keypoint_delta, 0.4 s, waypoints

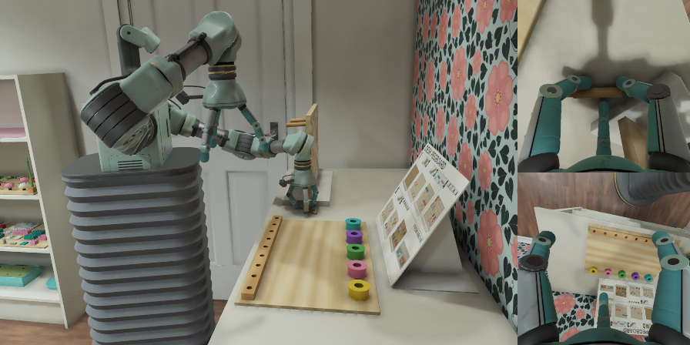R -78 179 875, 0 100 0, 51 0 86, 142, tips 0 -82 147, 71 41 147, -71 41 147. L 141 514 1379, 2 100 6, -89 -1 46, 44, tips 0 30 147, 26 -14 146, -26 -15 147. Base. Camera 530, -1 26 96, 100 5 0

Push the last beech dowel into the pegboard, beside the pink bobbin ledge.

R500500500501500500501500500t500500500i500500500 L501502502519501487476500509t500486500i489505501m511506500 B500500500
